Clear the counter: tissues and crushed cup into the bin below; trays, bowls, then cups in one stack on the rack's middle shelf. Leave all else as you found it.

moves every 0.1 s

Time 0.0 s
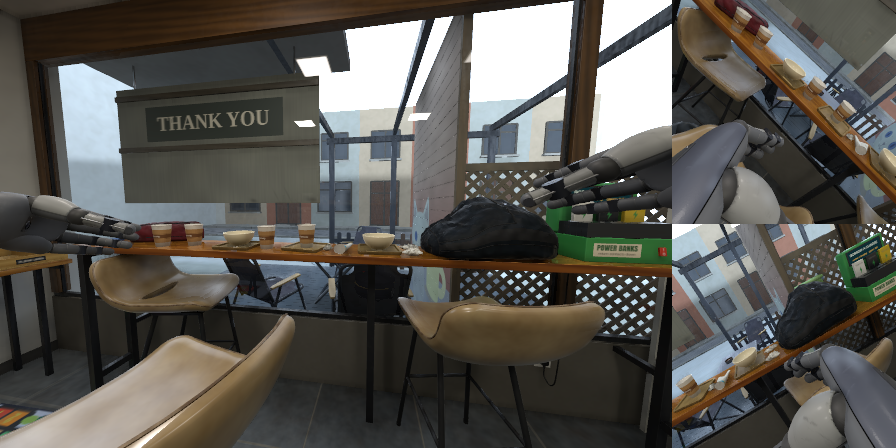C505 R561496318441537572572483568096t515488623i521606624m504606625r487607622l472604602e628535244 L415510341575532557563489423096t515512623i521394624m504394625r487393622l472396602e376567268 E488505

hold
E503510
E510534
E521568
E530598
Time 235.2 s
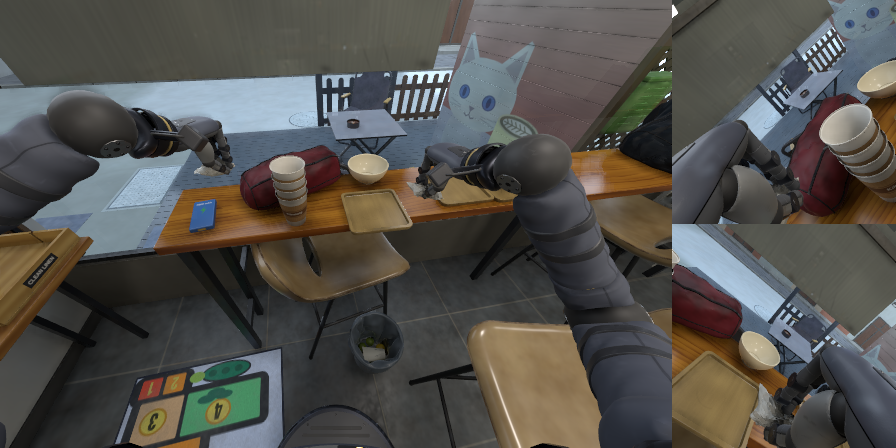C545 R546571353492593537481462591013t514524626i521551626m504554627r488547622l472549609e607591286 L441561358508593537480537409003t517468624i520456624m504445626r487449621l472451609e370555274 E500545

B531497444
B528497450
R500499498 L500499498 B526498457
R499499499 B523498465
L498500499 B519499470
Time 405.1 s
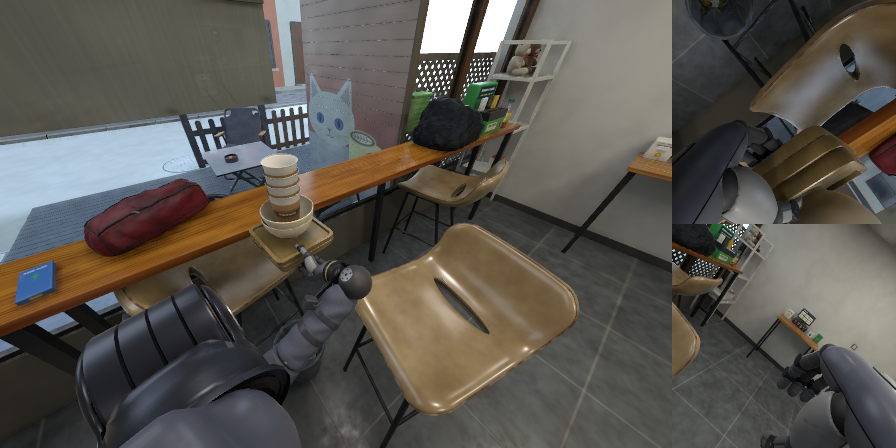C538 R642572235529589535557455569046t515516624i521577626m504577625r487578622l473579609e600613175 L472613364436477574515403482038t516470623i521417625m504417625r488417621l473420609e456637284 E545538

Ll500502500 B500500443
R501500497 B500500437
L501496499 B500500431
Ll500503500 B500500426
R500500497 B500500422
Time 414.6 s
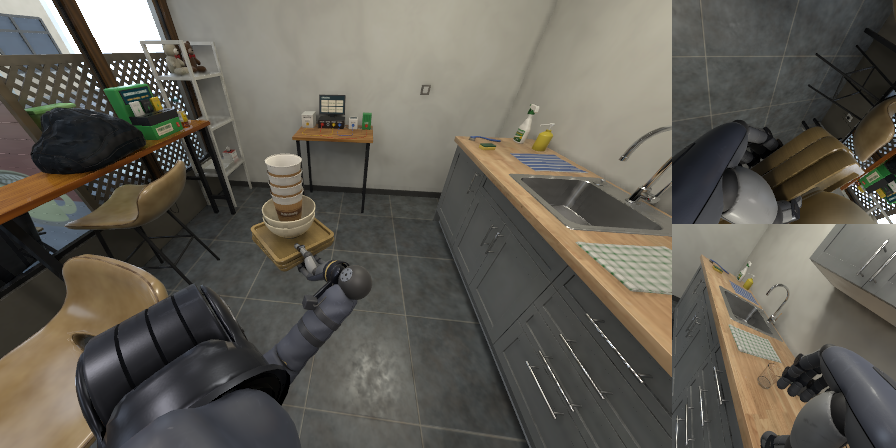C538 R642572235529589535557455569046t515516624i521577626m504577625r487578622l473579609e600613176 L472613364437477574516403482038t515470623i521417625m504416625r487416621l473419609e456637284 E545538

B503500505
B503500506
B504500507
Lt502481494 B505500509
B506501510
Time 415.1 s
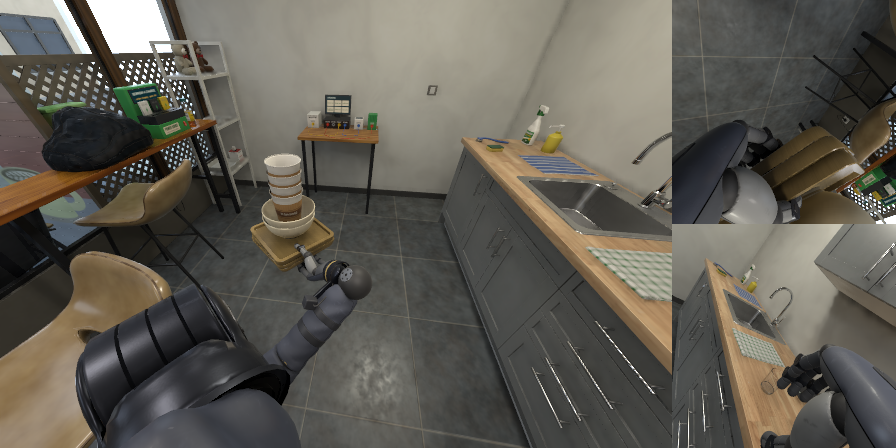C538 R642572235529589535557455569046t515516624i521577626m504577625r487578622l473579609e600613176 L472613364437477574516403483038t515470623i521417625m504416625r487416621l473419609e456637284 E545538

B506501511
B506501512
B507501513
B507501514
B508501515
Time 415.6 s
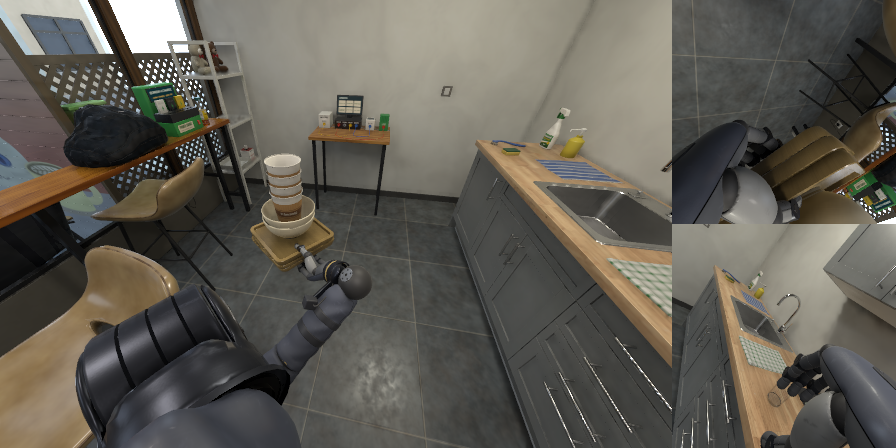C538 R642572235529589535557455569046t515516624i521577626m504577625r487578622l473579609e600613175 L472613364437477574516403483038t515469622i521417625m504416625r487416621l473419609e456637284 E545538

B508501516
B509501516
Li500521497 B509501516
B509501517
B509501517
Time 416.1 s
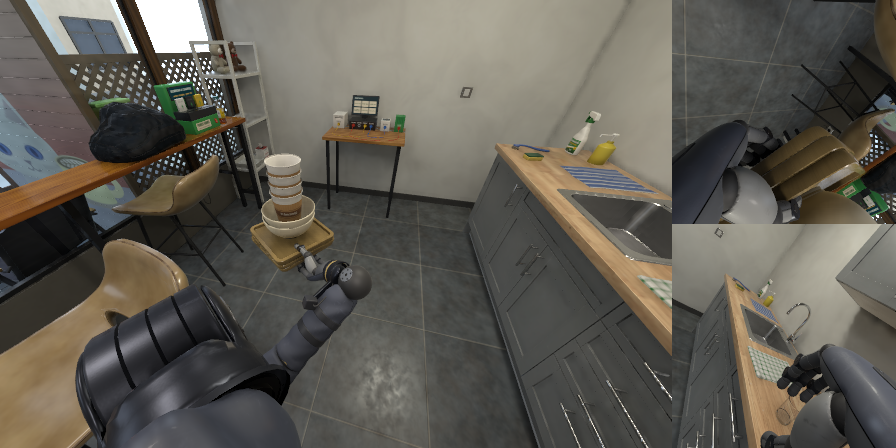C538 R642572235529589535557455569046t515516624i521577626m504577625r487578622l473579609e600613175 L472613364437477574516403483038t515469622i521417625m504416625r487416621l473419609e456637284 E545538

B509501517
B509501517
B508501517
B508501516
B508501516
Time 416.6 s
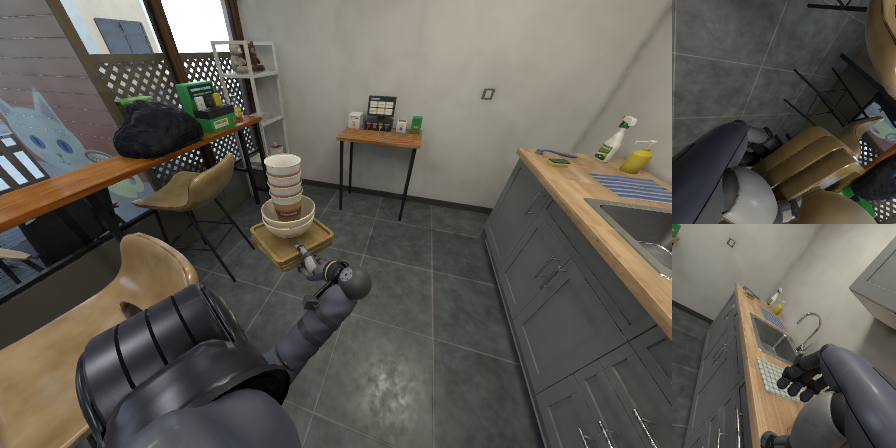C538 R642572235529589535557455569046t515516624i521577626m504577625r487578622l473579609e600613175 L472613364437477574516403483038t515469622i521417625m504416625r487416621l473419609e456637284 E545538

B508501516
B508501515
B507501514
B506501513
B506501512
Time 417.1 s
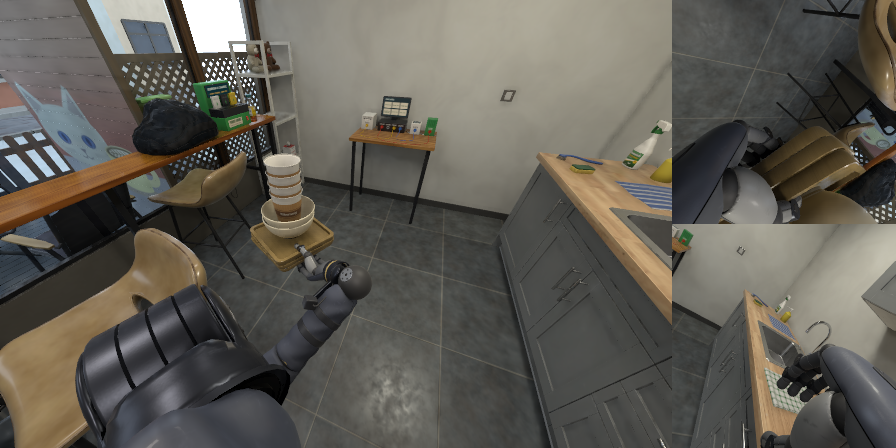C538 R642572235529589535557455569046t515516624i521577626m504577625r487578622l473579609e599613175 L472613364437477574516403483038t515469622i521417625m504416625r487416621l473419609e456637284 E545538

B506501512
B505501510
Li499521497 B504501508
B503501507
B502501506
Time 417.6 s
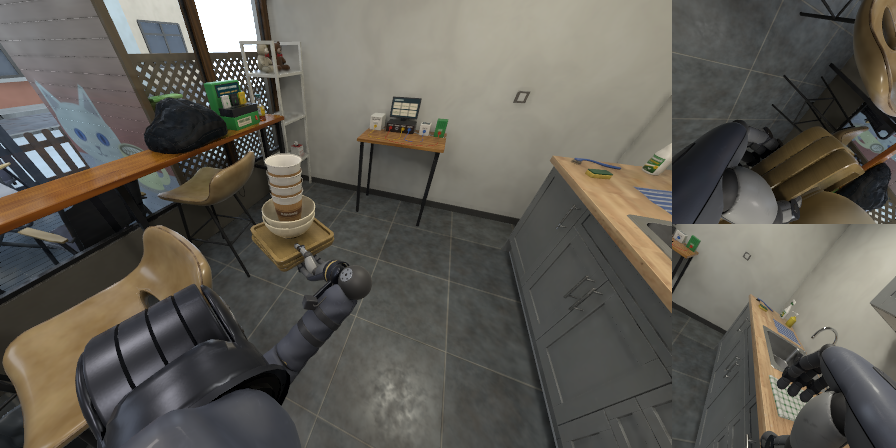C538 R642572235529589535557455569046t515516624i521577626m504577625r487578622l473579609e600613175 L472613364437477574516403483038t515469622i521417625m504416625r487416621l473419609e456637284 E545538

B502501506
hold
hold
B500501501
B501501503
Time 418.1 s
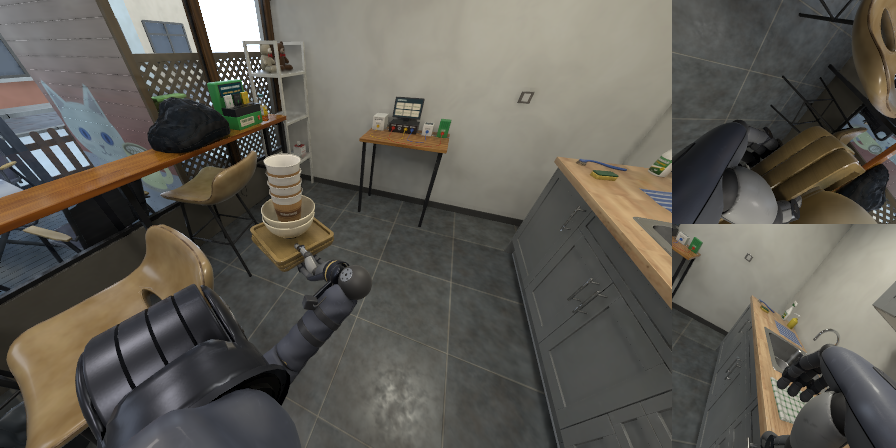C538 R642572235529589535557455569046t515516624i521577626m504577625r487578622l473579609e600613175 L472613364436477574516403483038t515469622i521417625m504416625r487416621l473419609e456637284 E545538

B502501505
B502501506
B503501507
B504501508
B505501509
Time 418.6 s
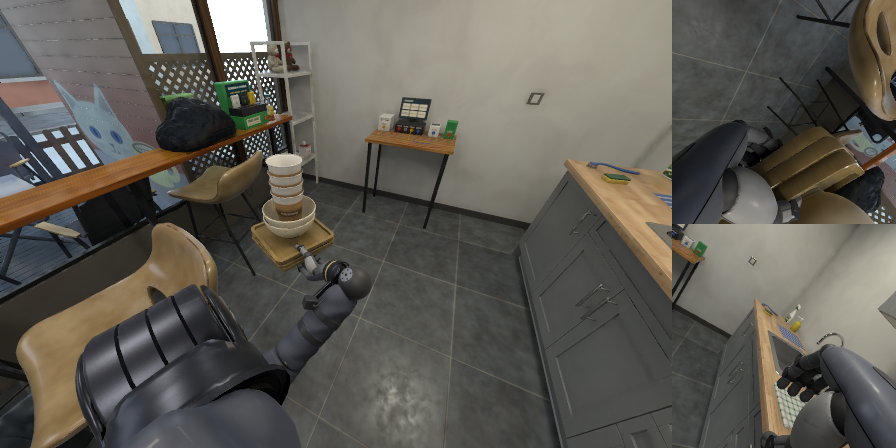C538 R642572235529589535557455569046t515516624i521577626m504577625r487578622l473579609e600613175 L472613364437477574516403483038t515469622i521417625m504416625r487416621l473419609e456637284 E545538

B505501509
B506501511
B507501512
B507501513
B507501513
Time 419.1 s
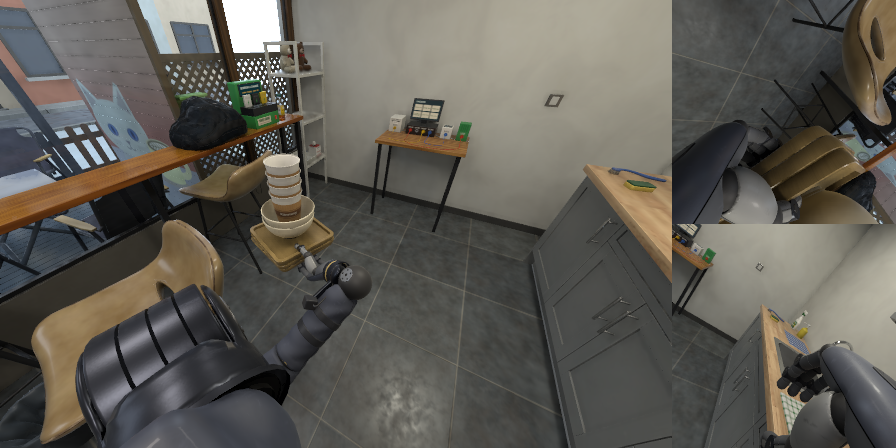C538 R642572235529589535557455569046t515516624i521577626m504577625r487578622l473579609e600613175 L472613364437477574516403483038t515469622i521416625m504416625r487416621l473419609e456637284 E545538

B508501515
B508501516
B508501516
B509501517
B509501517
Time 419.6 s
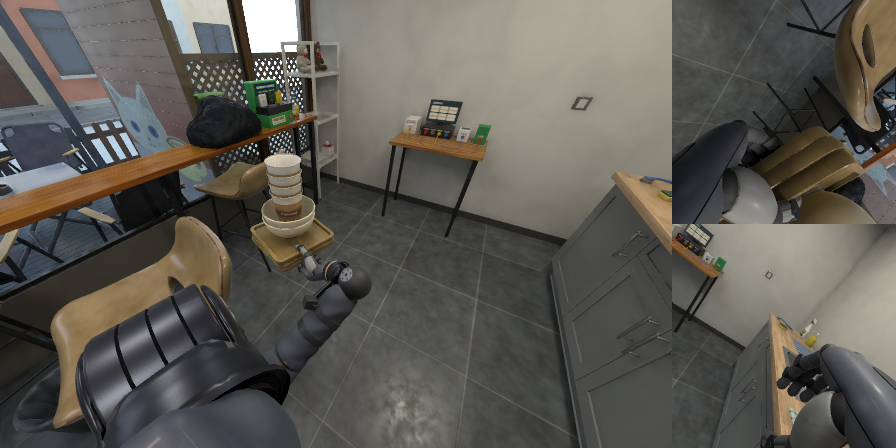C538 R642572235529589535557455569046t515516624i521577626m504577625r487578622l473579609e600613175 L472613364437477574516403483038t515469622i521417625m504416625r487416621l473419609e456637284 E545538

B509501516
B508501517
B508501517
B508501517
B509501517
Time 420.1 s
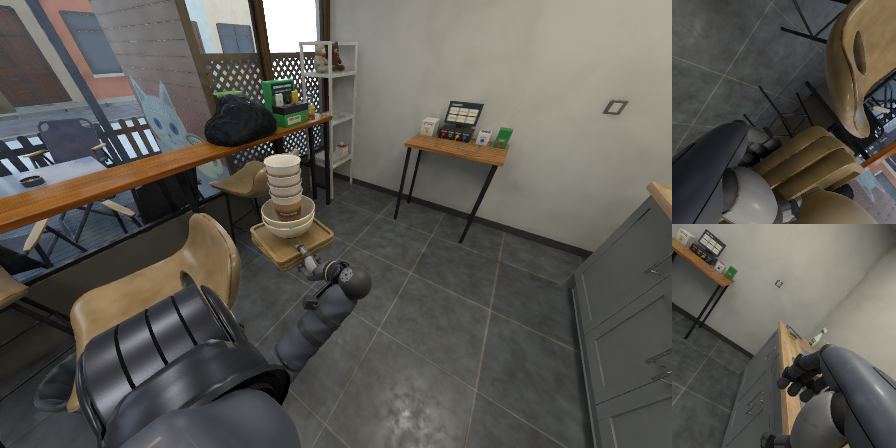C538 R642572235529589535557455569046t515516624i521577626m504577625r487578622l473579609e600613175 L472613364437477574516403483038t515469622i521417625m504416625r487416621l473419609e456637284 E545538

B508501516
B507501514
B507501514
B507501514
B506501513
